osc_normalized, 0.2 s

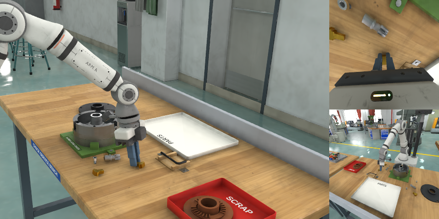R 571 -141 15, 9 -14 -99, 83 56 0, 11. Camera 98 -1075 580, 49 80 -35, 86 -51 4

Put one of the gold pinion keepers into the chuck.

[-0.001, 0.016, 0.108, 0.000, 0.000, 0.000, 1.00]
